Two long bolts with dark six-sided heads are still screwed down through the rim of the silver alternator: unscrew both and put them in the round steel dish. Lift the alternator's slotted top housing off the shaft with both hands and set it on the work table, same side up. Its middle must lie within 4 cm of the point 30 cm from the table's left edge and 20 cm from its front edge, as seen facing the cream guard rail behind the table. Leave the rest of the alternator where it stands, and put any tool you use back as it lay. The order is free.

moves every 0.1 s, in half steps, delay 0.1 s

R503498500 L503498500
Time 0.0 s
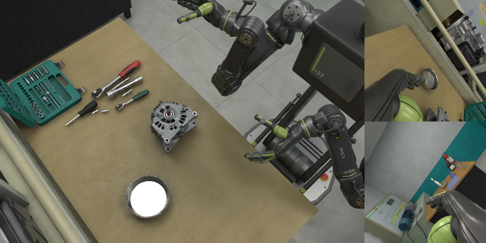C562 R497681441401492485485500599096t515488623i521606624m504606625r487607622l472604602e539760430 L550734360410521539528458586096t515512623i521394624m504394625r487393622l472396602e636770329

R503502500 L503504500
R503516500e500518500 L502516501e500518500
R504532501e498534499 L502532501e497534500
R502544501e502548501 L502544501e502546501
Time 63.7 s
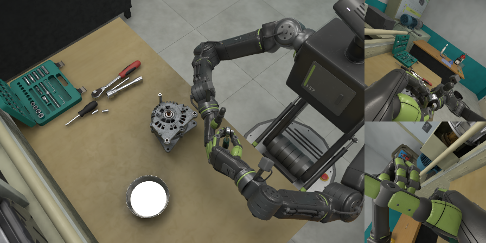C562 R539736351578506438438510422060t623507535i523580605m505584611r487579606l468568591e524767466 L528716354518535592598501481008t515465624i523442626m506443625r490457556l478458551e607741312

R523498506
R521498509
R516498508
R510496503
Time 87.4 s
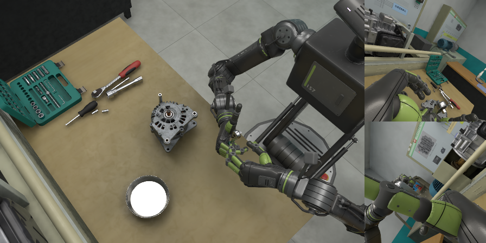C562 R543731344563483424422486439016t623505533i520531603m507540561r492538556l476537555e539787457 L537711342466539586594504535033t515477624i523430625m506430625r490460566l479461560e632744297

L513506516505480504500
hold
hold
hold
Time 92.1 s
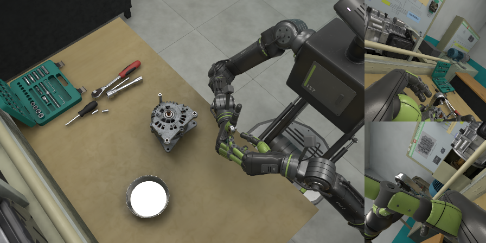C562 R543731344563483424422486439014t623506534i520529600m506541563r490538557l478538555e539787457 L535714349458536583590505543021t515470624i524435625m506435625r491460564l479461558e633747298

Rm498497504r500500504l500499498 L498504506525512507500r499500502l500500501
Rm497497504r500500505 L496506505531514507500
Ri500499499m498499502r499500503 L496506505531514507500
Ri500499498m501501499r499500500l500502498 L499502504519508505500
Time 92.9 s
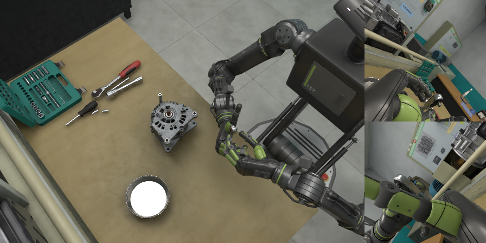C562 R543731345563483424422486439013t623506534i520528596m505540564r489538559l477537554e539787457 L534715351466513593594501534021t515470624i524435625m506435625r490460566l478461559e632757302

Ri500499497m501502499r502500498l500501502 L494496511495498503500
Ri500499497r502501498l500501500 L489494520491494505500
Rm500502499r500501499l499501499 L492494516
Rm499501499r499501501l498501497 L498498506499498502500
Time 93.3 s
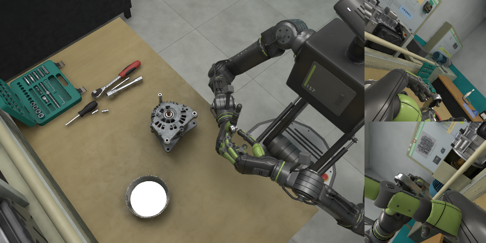C562 R543731344563483424422486439013t623505534i520527594m506541564r492538557l477537556e539787457 L532715353463516592593504536021t515470624i524435625m506435625r490460566l478461559e630756302

hold
hold
hold
Rm500499501r499500501l501500500 L503498503
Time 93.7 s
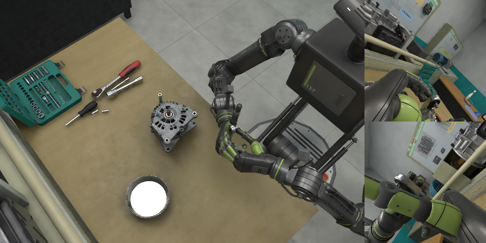C562 R543731344563483424422486439013t623505534i520527593m505541563r491538558l476537555e539787457 L532715353463516591593505537021t515470624i524435625m506435625r490460566l478461559e630756302

Rm500498501l501500499 L502498504t500497501i500505500m500505500
Rm500498501r498500501 L499498504
Ri500499498r499500500 L499498504t500496500i500505500m500505500
Ri500499497m501501500r500500499l500501498 Lt499495500i500505500m500505500
Ri500499497m500501499r501501498l499501498 Lt499495500i500505500m500505500
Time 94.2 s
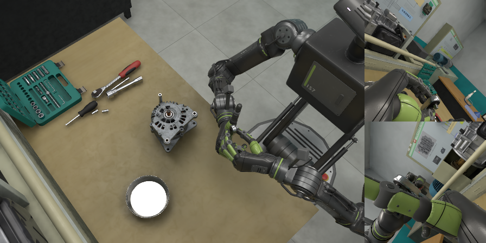C562 R543731344563483424422486439012t623505534i520526592m505539565r489537559l477537555e539787457 L531715354463516591593505537013t516468625i524440626m506440625r490460566l478461559e630756302

Lt500496499i500502499m500502499
Lt501487495i499505497m500504497r500499498l501499498
Lt502479491i498509496m499508495r500500497
Lt502478491i498511496m499510495l501500497
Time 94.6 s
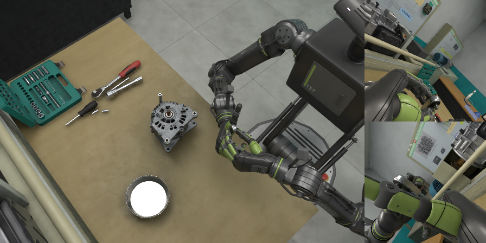C562 R543731345562483424422486439012t623505534i520526590m505539564r490537558l476537554e539787457 L531715354463516591593505537009t515466624i524441625m506442625r490460565l479461558e630756302

Lr500500497l501500497
Lr500500497
Lt503479492r500500497l500500498
Lr500500497l500500498
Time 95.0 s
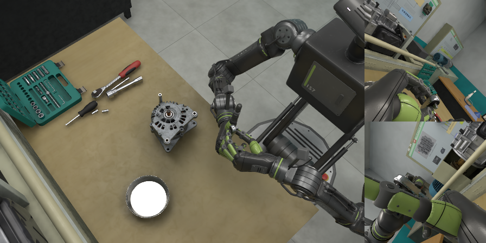C562 R543731344562483424422486439012t623505534i520526590m505539564r490538558l476537554e539787457 L532715354463516591593505537008t515465624i524442625m505442625r490460562l479460555e630756302

L502500501
Lr500499497l500499498
hold
hold
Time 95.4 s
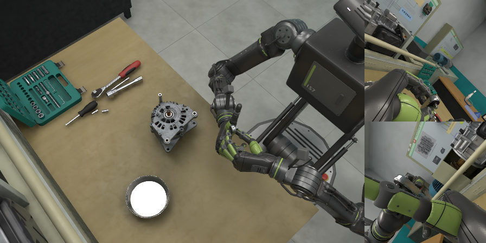C562 R543731344562483424422487439012t623505534i520526590m505539564r490538558l476537554e539787457 L531715354463516591593505537008t515465624i524442625m506442625r490460558l478460553e630757302

Ri500502506m500500507r500500508l500500507 Li497511496r500499499l500499499
Rm500501509
Ri501503507m500501509r500500508l500500507
Ri500502505m500498505r500499506l500501507 Lr500499499l500499499
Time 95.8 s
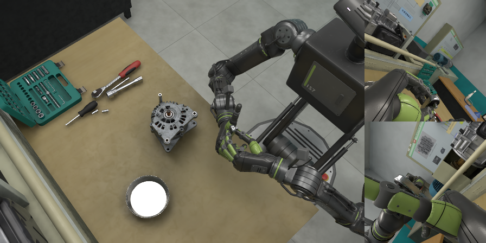C562 R543731344562483424422486439013t623505534i520527596m505540571r490537565l476536560e539787457 L531715354463516591593505537008t515464624i523442625m505442625r490459557l478459552e630757302

Ri500501504m500496502r500498504l500502507
Ri499500503m500496502r500497502l500500505
Ri499503505m500497503r501497502l500498502 Lr499499499
Ri500505507m500498504r501497503l501497501
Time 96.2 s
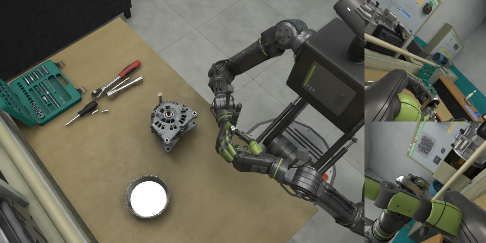C562 R543731345563483424422486439012t623505534i520529601m505536576r490535570l476537568e539787457 L531715354463516591593504537008t515464624i523442625m505442625r490458556l478458551e630757302

Ri500505505m500498504r501498504l501497501
Rm500499504r500498504l501498502
Ri500502501r500498504l500498503
Rr500499503l500499503
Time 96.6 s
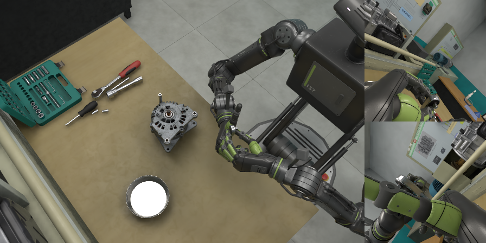C562 R543731344563483424422486439014t623505534i520534607m505534581r491531576l477533571e539787457 L531715354463516591593505537008t515464624i523442625m505442625r489457556l478458551e630757302

Rl500499503 L502496501500502500500
Rl499499503 L498494499498514499500
Rl499499503 L496492499498526499500
Rl499499503 L494492501500534497500
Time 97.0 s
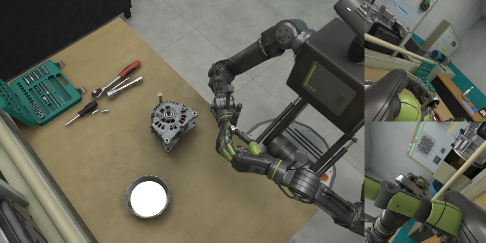C562 R543731344563483424422486439014t623505534i520535608m505534582r491531577l476532575e539787457 L531715354472517595596504528008t515464624i523442625m505442625r489457556l478458551e627756303

Rl499499503 L494492501500536497500
Rl499499503 L496490502498536499500
L496490502498536499500
Rl499500501 L496490502498536499500
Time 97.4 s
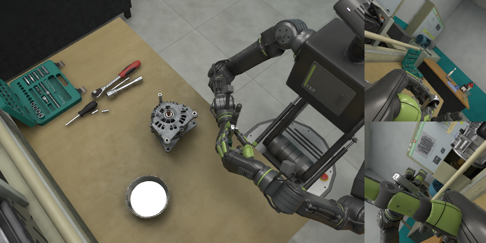C562 R543731344563483424422486439014t623505534i520535608m505534582r491531577l475531578e539787457 L531714354499517598600502501008t515464624i523442625m505442625r489457556l478458551e617752308

L496490502498534499500
L496492502498534496500
L496492502498532496500
L499494504498520499500
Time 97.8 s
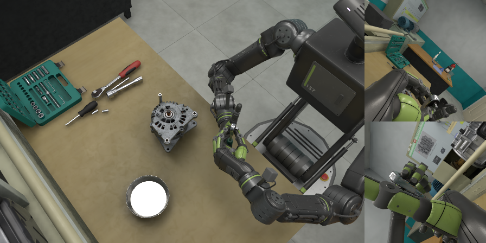C562 R543731345563483424422486439014t623505534i520535608m505534582r491531577l475531578e539787457 L530712354524518595597500475008t515464624i523442625m505442625r489457556l478458551e606743314

hold
hold
L504496498500500500500
hold
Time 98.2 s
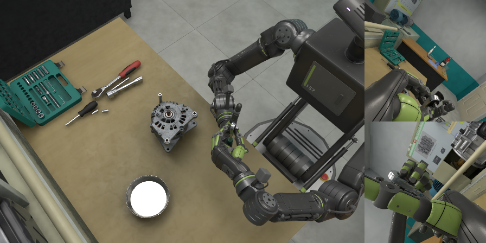C562 R543731345563483424422486439015t623505534i520535608m505534582r491531577l475531578e539787457 L531712354527518594596500472008t515464624i523442625m505442625r489457556l478458551e605742315

hold
Ri500498495m500500493r500499493l499498494
Ri499496494m500498491r500498490l499496490
Ri499496494m500499492r500499491l499496491
Ri499497494m500501494r500501494l500499493
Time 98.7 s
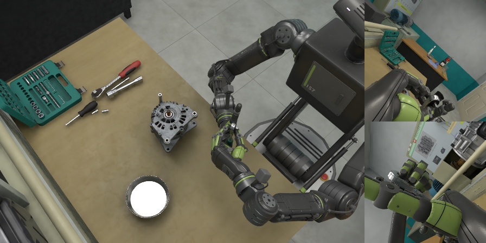C562 R543731345563483424422486439013t623505534i519532603m505533574r491529570l475528571e539787457 L530712354527518594596500472008t515464624i523442625m505442625r489457556l478458551e605742315

Ri500498495m500502496r500502496l500501495
Ri500499495m500503496r500503496l500502496
Ri500499495m500503497r500503497l500502496
Ri500499495m500503497r500503497l500502496
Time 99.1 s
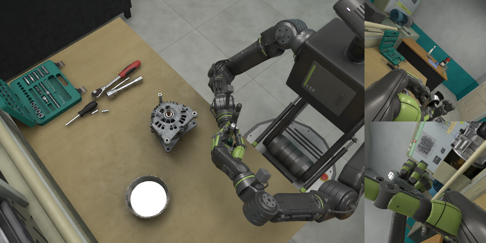C562 R543731345563483424422486439013t623505534i519530596m505535568r491532564l474528564e539787457 L530712354527518594596500472008t515464624i523442625m505442625r489457556l478458551e605742315

Ri500500495m500503497r499503497l500502497
Ri500500496m500503497r499503497l500502497
Ri500500496m500503497r499503497l501503497
Ri499500495m500503497l501503497
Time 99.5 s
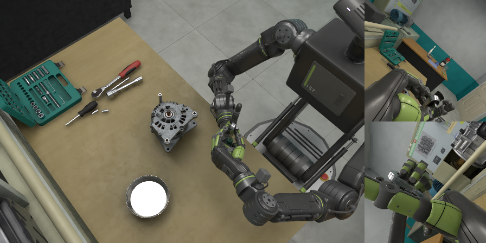C562 R543731345563483424422486439015t623505534i519529590m505539565r490536560l475531559e539787457 L530712354527518594596500472008t514464624i523442625m505442625r489457556l478458551e605742315

Rt499499510i500501497m500503498r500502499l502504498
Rt497505522i500500496l502503498
Rt495512524i500500495r501502499l502503498
Rt492513523i500500495m500502500l502503497
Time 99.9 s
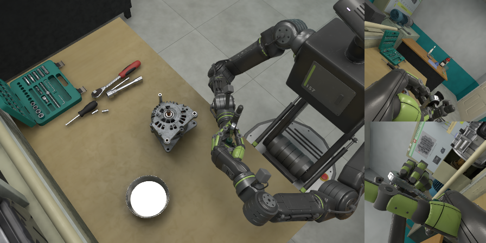C562 R543731345563483424422486439013t621507549i519530585m505541563r490538559l477536556e539787457 L530712354527518594596500472007t514464624i523442625m505442625r489457556l478458551e605742315

Rt490511520i500500494m501501501l501503497
Rt490506517i501500495l499502497
Rt491502513i501500495m500500501r499500500l497501498
Rt493499510i501501495r498499501l497500500
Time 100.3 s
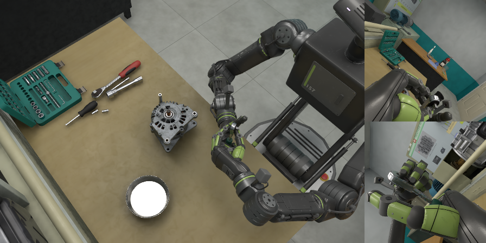C562 R543731345563483424422487439001t610520575i519531578m506541564r491538558l478539553e539787457 L530712354527518594596500472007t514464624i523442625m505442625r489457556l478458551e605742315

Rt494498508i500501496m499499500l497499502
Rt495497507m499499499r498499501l498498503
Rt496497506i500500498m499500498r500499501l499498504
Rt495497506i500500498m499501497r501500500l502498503
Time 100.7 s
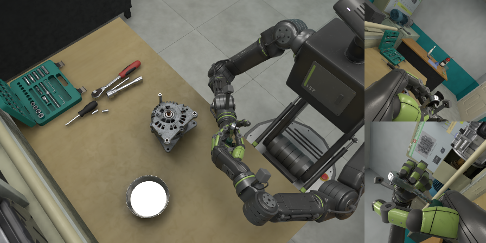C562 R543731345563483424422487439003t602518585i520532574m505539564r488537559l474537555e539787457 L530712354527518594596500472007t514464624i523442625m505442625r489457556l478458551e605742315

Rt491496510i500501498m500502498r503502499l502500500
Rt495501505i500501498r502502499l501499504 Lt505480492i498512495
Rt487511511i500501498m502503500l501499504
Ri500501498r499501499l501499505
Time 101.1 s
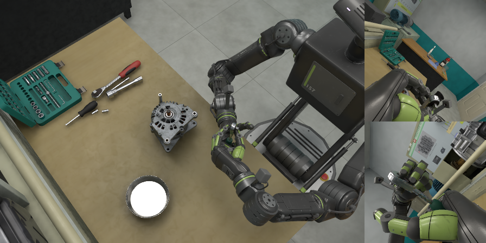C562 R543731345563483424422487439006t594516594i520534572m505540563r491538559l475535559e539787457 L530712354527518594596500472007t515464624i523442625m505442625r489457556l478458551e605742315

Ri500501498m502502501l501499504
Rt497504502i500500498r498501498l501498503
Rt499503500m500501501r498500498l501498502
Rt499502500m498500500l501498502
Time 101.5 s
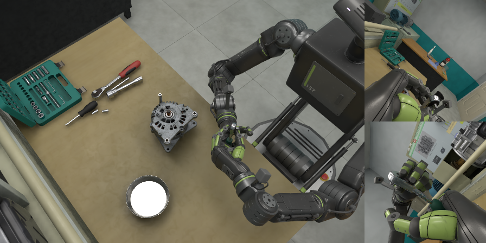C562 R543731345563483424422487439000t584528602i520535570m506541565r489538557l477532565e539787457 L530712354527518594596500472007t515464624i523442625m505442625r489457556l478458551e605742315

Rm497499499r500499500
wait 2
Rt500499500i500500499m502500499r502501501l503501501 L503508500
Ri500501498m503501499r502502502 L501518498
Rm503502499r502503502 L501516498
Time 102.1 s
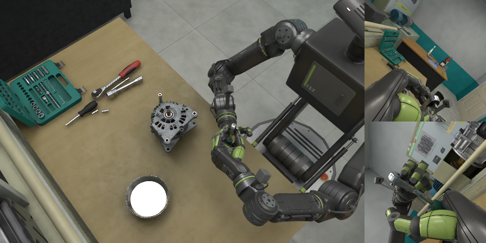C562 R543731345563483424422487439000t583527602i520535569m506540564r491537559l479532566e539787457 L530714354527518594596500472008t515464624i523442625m506442625r489457556l478458551e605743315

Ri500501498r501503501l502500500
Ri500501498m500502499r500503499
Ri500501498m498502500r498501497l502500499
Rt495481504i500501498m497502500r497500496l501500494
Rt486492509i500501498m497502500r497500495l500499492
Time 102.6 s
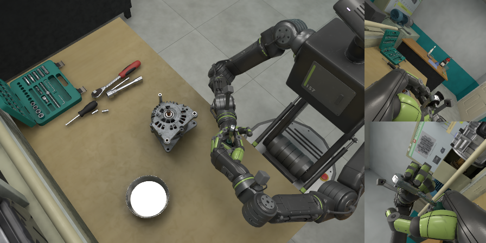C562 R543731344563483424422487439000t583526602i520537567m506541564r491539559l481533566e539787457 L530715354527518595596500472008t515464624i523442625m506442625r489457556l478458551e606744315

Rt482512510m497501500r497499496
Rt480527508i500501498l501499497
Rt481528504m500499499r499500500
Rt483518502i500501498m503498498r501502503l503500500
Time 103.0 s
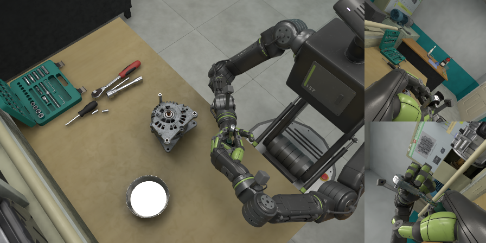C562 R543731344562483424422487439000t562536614i520538565m503541565r488536556l479531560e539787457 L530715354527518595596500472008t515464624i523442625m506442625r489457556l478458551e606744315

Rt484509502i500501498m503498497r503503505l502500500
Rt485505502i500501498m504499497r503504505
Rt486503501m503501498r502504504
Rt486503501m502502500r501503501
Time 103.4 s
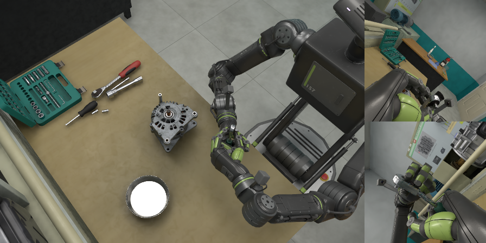C562 R543731344563483424422487439000t541549617i520539563m507539562r491539561l480531560e539787457 L530715354527518595596500472008t515464624i523442625m506442625r489457556l478458551e606744315

hold
Rt494502500m497502503r497497494
Rt498501500m497503504r497498494
Rm497503504r497498494 Lt502485495i498509497m500508497
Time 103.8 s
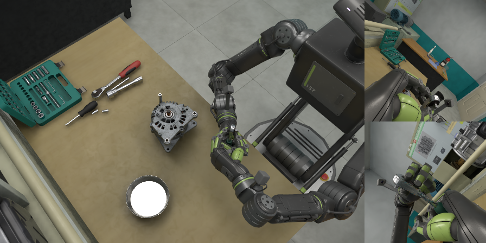C562 R543731345562483424422486439000t529551618i520540563m506540564r491538561l481531560e539787457 L530715354527518595596500472008t515464624i523442625m506442625r489457556l478458551e606744315

Rm497503502r497500494 Lt501495499i499503499m500503499
Rm498501499 Lt500501500i500499500m500499500
Rm500499495r499502496 Lt500503500i500497500m500497500
L503496500t500504500i500495500m500495500
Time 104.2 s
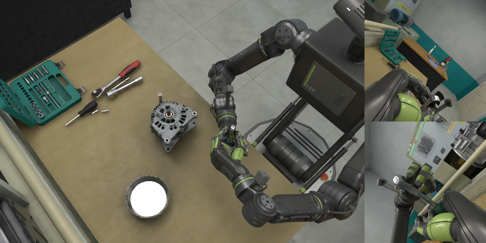C562 R543731345562483424422486439000t529551618i520540562m503543566r488536556l479531560e539787457 L530715354527518594596500472011t515466624i523440625m506441625r489457556l478458551e606744315

Rm503497497r503502504 L500494487t500510500i500490500m500489500r500500503l501502503
Rm503497498r503503505 L496488473t500508500i500490500m500492500r500501504l501503504
Rm504497499r503503505 L488480454i500495500r501502507l500501504
Rm503499500r501504504l501500498 L485474446r500501504l500501502
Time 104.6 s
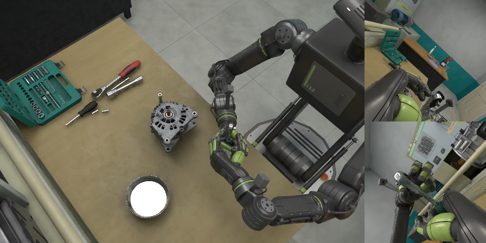C562 R543731345563483424422486439000t529551618i520540562m506539563r491537560l480531560e539787457 L529714350527518594596500472030t515475624i523430625m506431625r490458559l478460554e604738316

Rm501501501r500503502l500500497 L492480462i500502500r500500504l500500502
Rm498502501r498502498l500500496 Lr500500502
Lr500500502l501500502
Lr500500502
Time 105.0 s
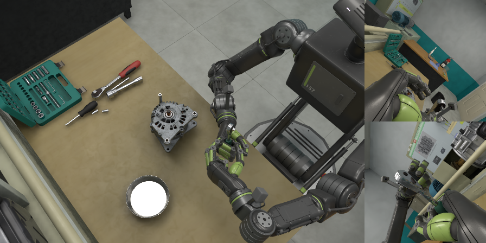C562 R543731345563483424422486439000t529551618i520540562m507539564r491539562l480531557e539787457 L527711343528518594596500472030t515476624i523431625m506431625r490459564l478460556e602732317

R499496507503502503500 L500500503499500502500l500500502
R474486541518510510500 L486514520492496506500r500501501l500500502
R450476578533516519500 L473530540483494512500
R439468597541518523500 L465538552479492514500e494514508
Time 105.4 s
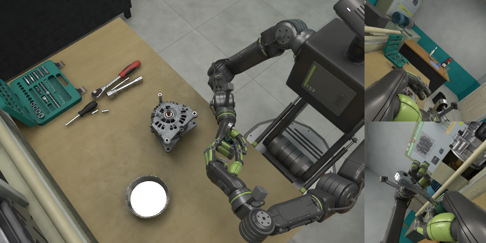C562 R539730350559493420420488442000t529551618i520540562m506540564r490539561l480531556e535782465 L525713346525523594597502474030t515476624i523431625m506431625r490460566l478460559e601734318

R437468599542518524500 L464536553477492515500
R440468596542520524500 L465536549479490516500
R441468594542520524500 L465536549479490516500
R441470591542518524500 L466536547477490515500
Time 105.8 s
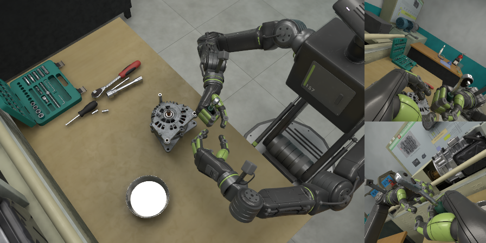C562 R525726371545528415414490451000t529551618i520540562m506540564r490539561l480531556e526760486 L516723357516540590597509479030t515476624i523431625m506431625r490460566l478460559e600738320

R441472591542518524500 L465534549476490517500
R441484588542518524500 L465534552476490517500
R440500586541518523500 L467534553476490517500
R437522580536516522500 L469532554476490517500
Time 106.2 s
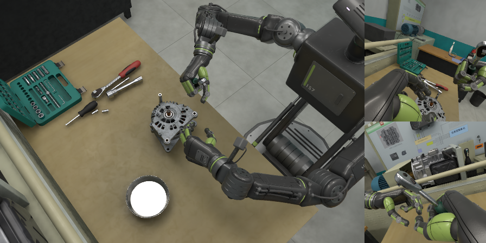C562 R511724391527560424409489459000t529551618i520540562m506540564r490539561l480531556e528742499 L508731367505557582597516483030t515476624i523431625m506431625r490460566l478460559e597740324

R435542579533516519500 L470532553476490517500e492498509
R436554575532514518500e557414575 L474534551476490517500e496490502
R439552572532514518500e564386567 L476534548476490517500e495488503
R438552573532514518500t499500500m499501500r499499496e557394547 L478536549476490517500e495480503
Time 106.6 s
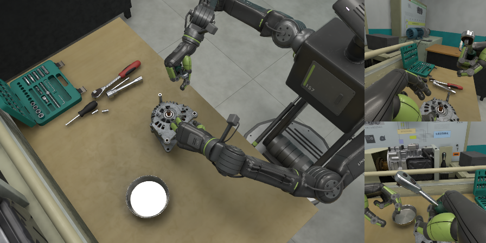C562 R496734408510579440407485466000t529551618i520540562m506540564r490539561l480531556e540725514 L500740378492571570596525486030t515476624i523431625m506431625r490460566l478460559e596739325

R436556575532516518500r499498494e542426524 L480538550476490517500e493472505
R435558576530516520500m499502500 L482542550475490518500e492462504
R435558576532514518500r499500494l501500499 L484544549475490518500e492452506
R436558575532514518500m500502499r499502496l501500498 L489544545476490517500
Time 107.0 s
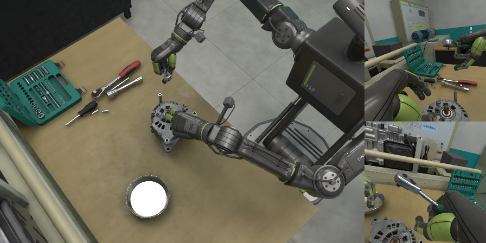C562 R481747425493591459406480472000t529551618i520540562m505540564r490536557l480531556e547712518 L495749389477581555593535487030t515476624i523431625m506431625r490460566l478460559e595732326

R435560573532516518500m501501498r499504499l500501497 L493546543475490515500
R436558572533516519500 L495546545475490515500
R440558570532516518500 L493544543476490517500
R462536546521510512500 L496528527484494513500
